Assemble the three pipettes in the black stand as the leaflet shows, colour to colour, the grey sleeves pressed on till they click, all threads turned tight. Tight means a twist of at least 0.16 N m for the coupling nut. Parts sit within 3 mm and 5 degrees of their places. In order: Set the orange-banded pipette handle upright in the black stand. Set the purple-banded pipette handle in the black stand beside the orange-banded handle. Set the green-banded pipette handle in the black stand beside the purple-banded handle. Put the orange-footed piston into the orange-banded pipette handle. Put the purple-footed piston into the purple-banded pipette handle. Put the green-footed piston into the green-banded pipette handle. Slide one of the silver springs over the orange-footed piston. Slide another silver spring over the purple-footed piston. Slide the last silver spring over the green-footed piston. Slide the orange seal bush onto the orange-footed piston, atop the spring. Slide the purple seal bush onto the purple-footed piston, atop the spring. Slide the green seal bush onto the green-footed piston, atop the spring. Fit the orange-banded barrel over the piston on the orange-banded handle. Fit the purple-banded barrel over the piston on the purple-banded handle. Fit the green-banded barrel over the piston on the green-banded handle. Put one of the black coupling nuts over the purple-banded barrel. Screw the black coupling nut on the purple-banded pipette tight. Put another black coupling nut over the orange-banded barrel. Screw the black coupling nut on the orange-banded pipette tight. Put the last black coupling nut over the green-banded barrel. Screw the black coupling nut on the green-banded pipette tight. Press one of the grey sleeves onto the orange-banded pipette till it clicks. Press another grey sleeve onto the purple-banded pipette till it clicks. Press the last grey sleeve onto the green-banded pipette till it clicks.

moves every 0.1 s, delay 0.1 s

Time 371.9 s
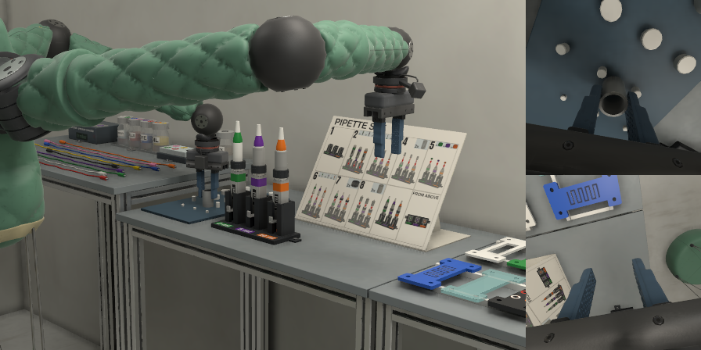C512 R567582694500600500430500429046e510521580 L462640840500600500590500457029e349532864

L499488500e505496498
L500475498e503491498
L501462495e503485497
L503451490e503480496
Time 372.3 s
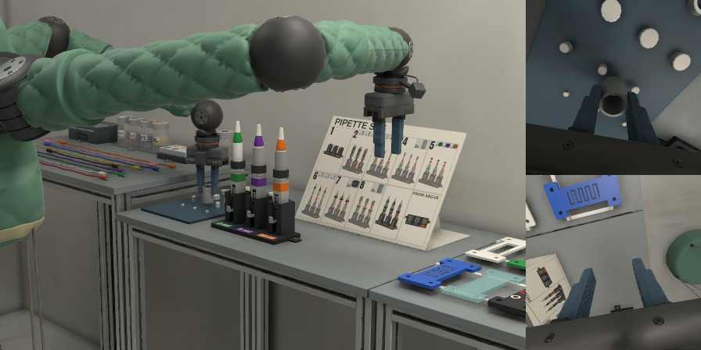C512 R567582694500600500430500429046e509521580 L462633839500600500590500457029e347526864

L506448485e507478494
L508448479e512478492
L512449474e518479490
L513453470e521482489
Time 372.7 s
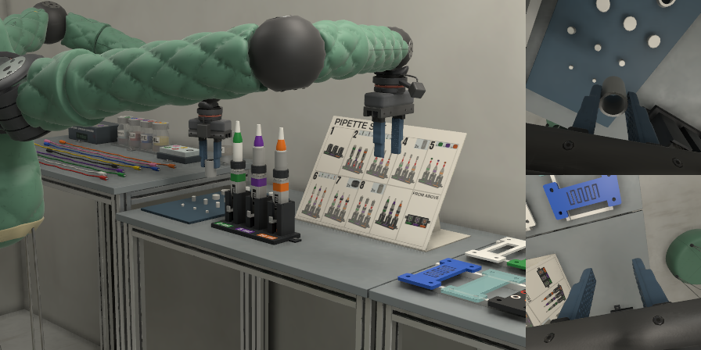C512 R567582694500600500430500429046e510521580 L466612832500600500590500457029e349515861

L514454469e522482488
L514453469e522482487
L514453469e523481486
L513454469e523481485
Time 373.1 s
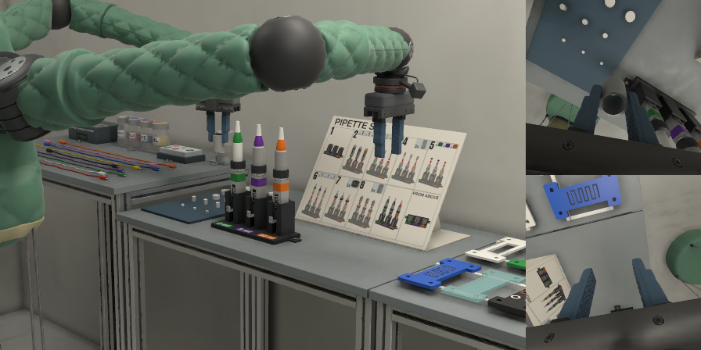C512 R567583694500600500430500429046e510521580 L472595821500600500590500457029e354508857

L514454469e524481484
L514454468e524482483
L514454469e524482482
L514463469e525486482
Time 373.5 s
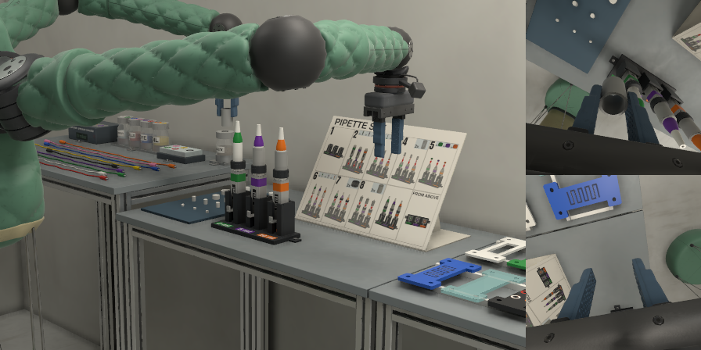C512 R567582694500600500430500429046e510521580 L478576808500600500590500457029e361498851

L513481471e527494484
L509498477
L504509489
L499511498
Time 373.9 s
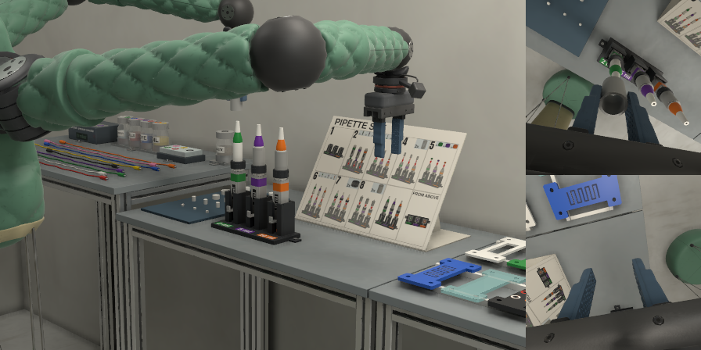C512 R567582694500600500430500429046e510521580 L485567795500600500590501457029e369493845

hold
hold
hold
hold
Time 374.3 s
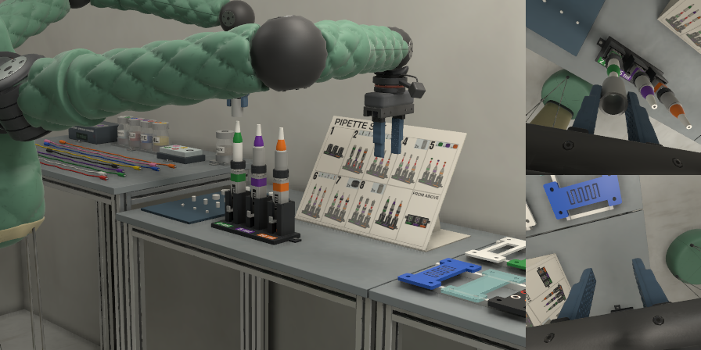C512 R567582694500600500430500429046e510521580 L485570795500600500590500457029e369494846

L499499500
hold
hold
L498499501
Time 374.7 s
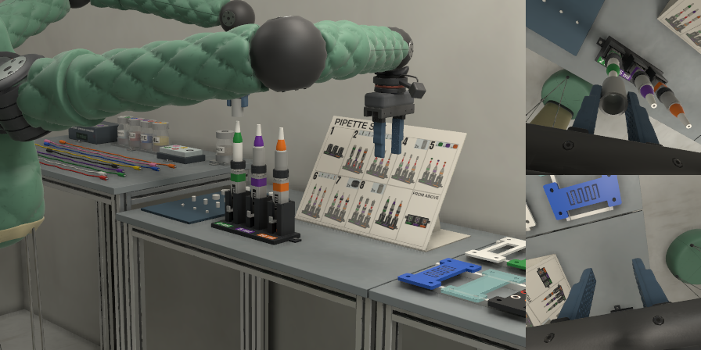C512 R567582694500600500430500429046e510521580 L485570795500600500590500457029e370494846

hold
hold
hold
L498506500
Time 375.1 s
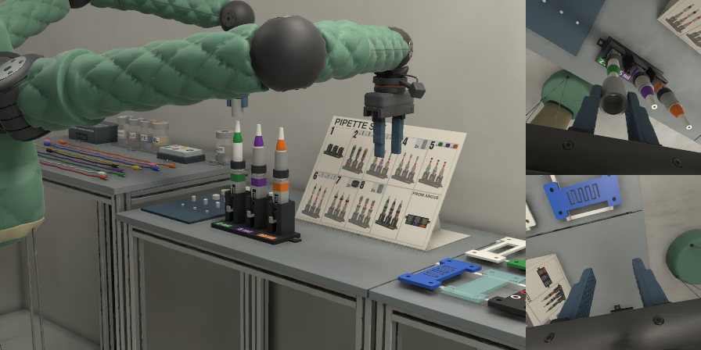C512 R567582694500600500430500429046e510521580 L485570795500600500590500457029e370494846

L498514501e510510499
L498523501e511513500
L499528501e512517501
L499532500e513520501
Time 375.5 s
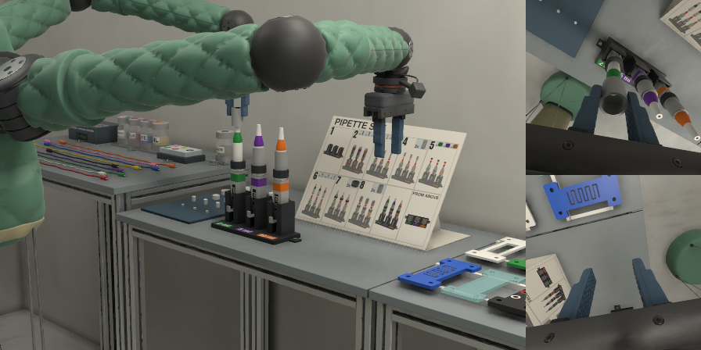C512 R567582694500600500430500429046e510521580 L485578795500600500590500457029e370496846

L498534500e513521501
L498533500e513521501
L498532500e513521501
L498526500e512518500
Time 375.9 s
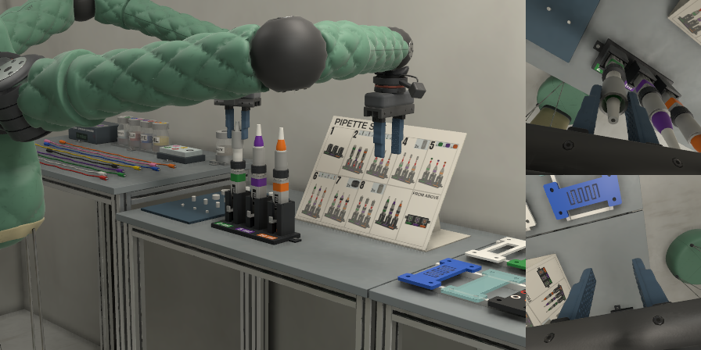C512 R567582694500600500430500429046e510521580 L485594795500600500590500457029e374505848

L498519500
L498514500
L498511500
L498511500
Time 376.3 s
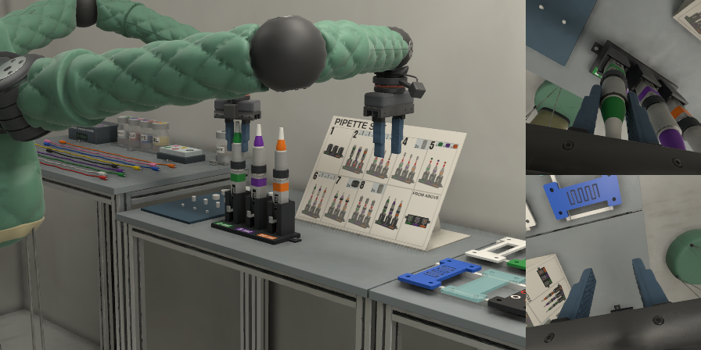C512 R567582694500600501430500429046e510521580 L485599795500600500590500457030e375507848

L499511501
hold
L499509501
L498503500500499500500
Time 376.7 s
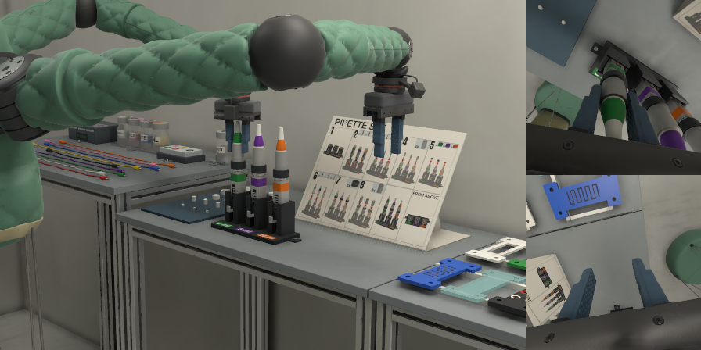C512 R567582694500600500430500429046e510521580 L485599795500600500590500456029e375508848

L497497500
L497491500
L498486500e504497497
L498488499e505496496
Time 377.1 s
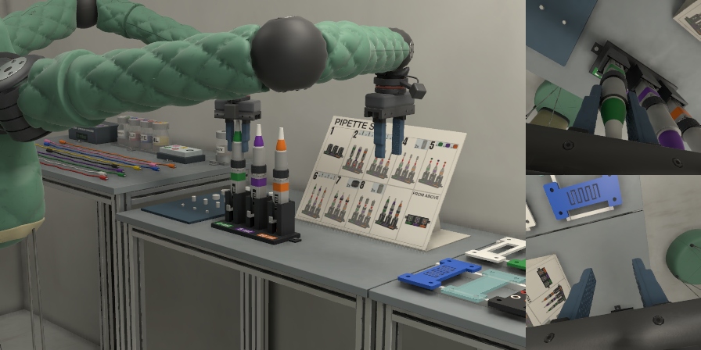C512 R567583694500600500430500429046e510521580 L485598795500600500590500457029e374508848

hold
L498497500
hold
hold
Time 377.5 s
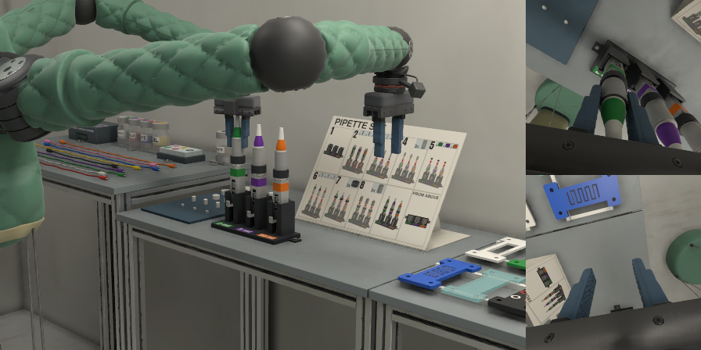C512 R567582694500600500430500429046e509521580 L485596795500600500590500457029e374505848

L498499500
hold
L497498499
hold
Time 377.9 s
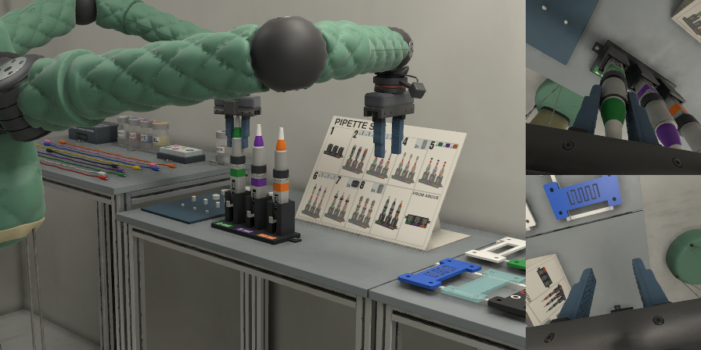C512 R567582694500600500430500429046e510521580 L485596795500600500590500457029e374505848

hold
hold
L499502500
L498506500
L498508500
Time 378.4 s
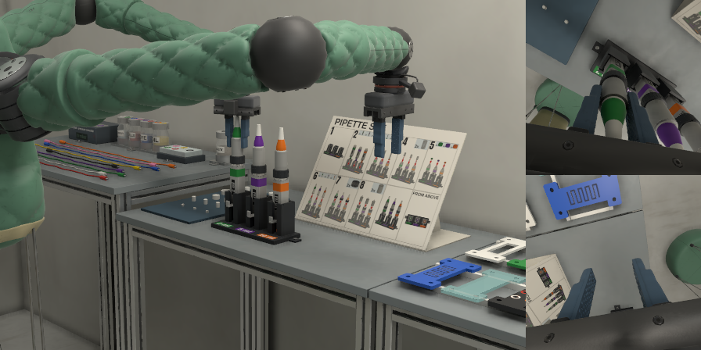C512 R567582694500600500430500429046e510521580 L485597795500600500590500457029e374506848

L498507500500500500513
L499504500
hold
hold
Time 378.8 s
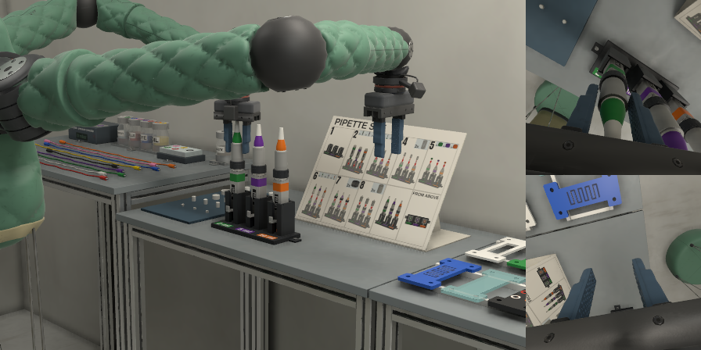C512 R567582694500600500430500429046e510521580 L485600795500600501590500457042e375508848

L498497500
L498491500
L498482500
L498468500e501490496
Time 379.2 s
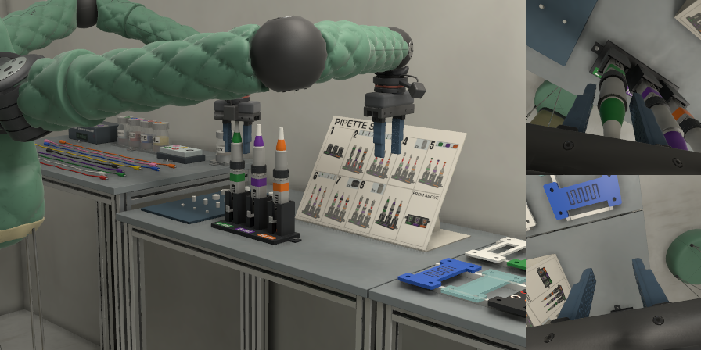C512 R567582694500600500430500429046e510521580 L485599795500600500590500457042e375507848

L498455500e499482494
L498445501e496479494
L495443503e494481495
L486449513e484484501
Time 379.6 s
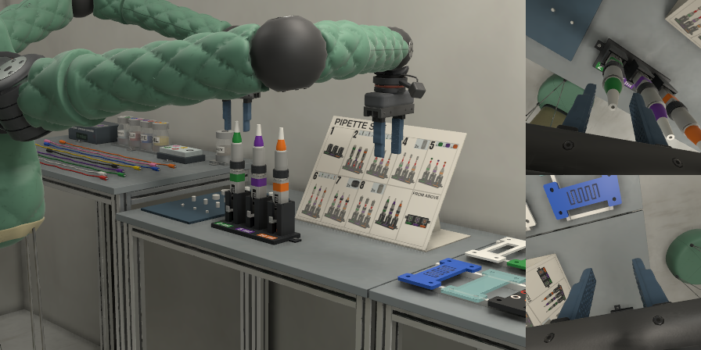C512 R567582694500600500430500429046e510521580 L484583795500600501590500457042e371499847

L475461524e475490508
L466478534e466499515
L461496538e464508518
L461507539e465513518
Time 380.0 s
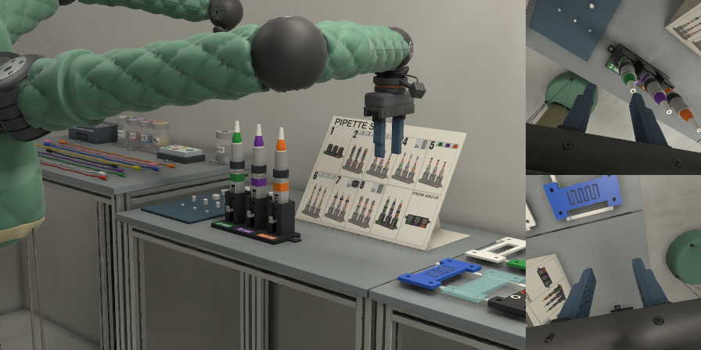C512 R567582694500600500430500429046e510521580 L476566804500600501590500457042e358493850

L465509535e469514516
L474507525e479509510
L483504515
L491501507
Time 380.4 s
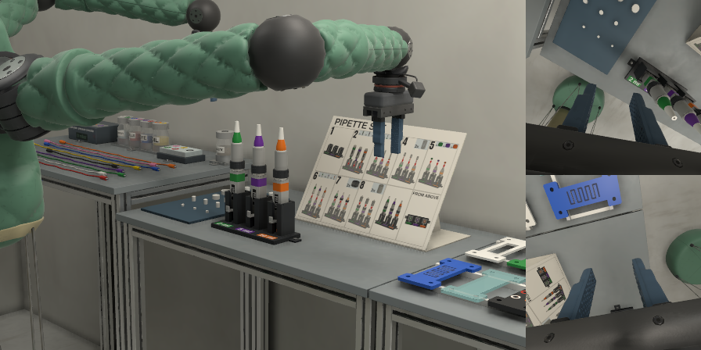C512 R567582694500600500430500429046e510521580 L462569818500600500590500457042e342496857

hold
hold
hold
hold
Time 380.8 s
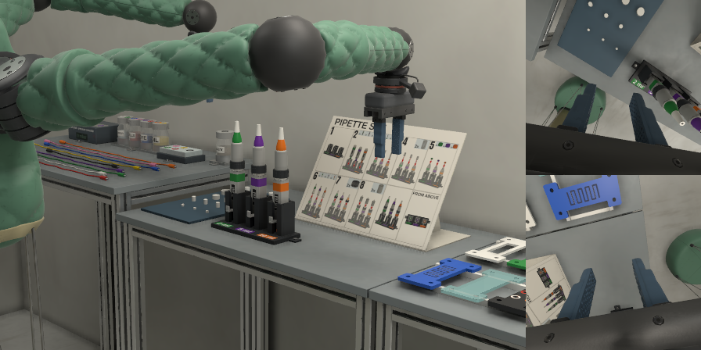C512 R567582694500600500430500429046e510521580 L460570820500600500590500457042e339497858

L498498500
hold
hold
L499498500
hold
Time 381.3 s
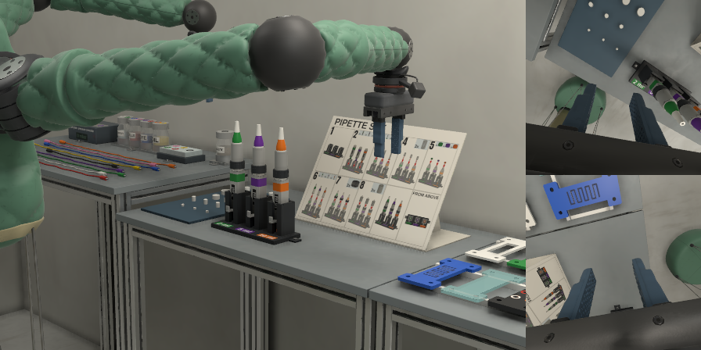C512 R567582694500600500430500429046e510521580 L460570820500600500590500457042e339497857

hold
hold
hold
hold
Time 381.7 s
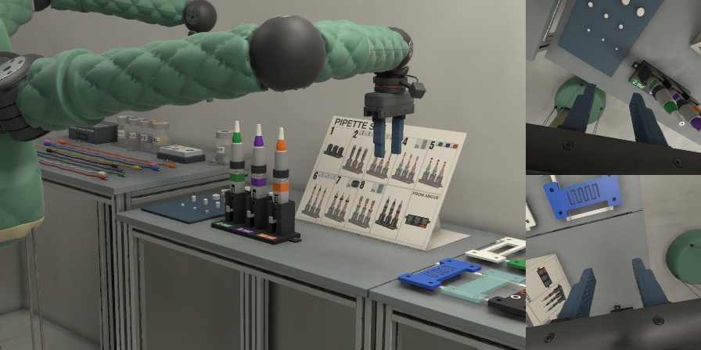C512 R567582694500600500430500429046e510521580 L460570820500600500590500457042e339497857

hold
hold
hold
hold
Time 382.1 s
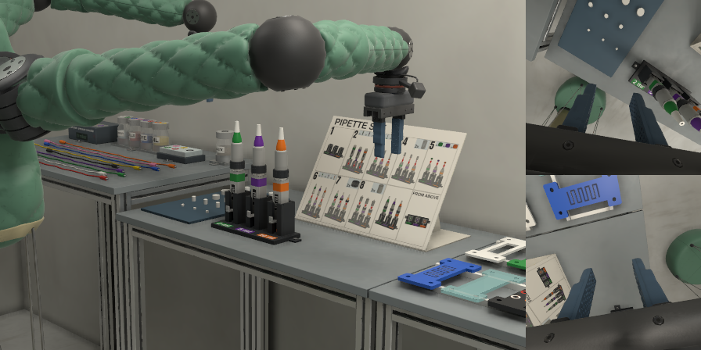C512 R567582694500600500430500429046e510521580 L460570820500600500590500457042e339497857

done
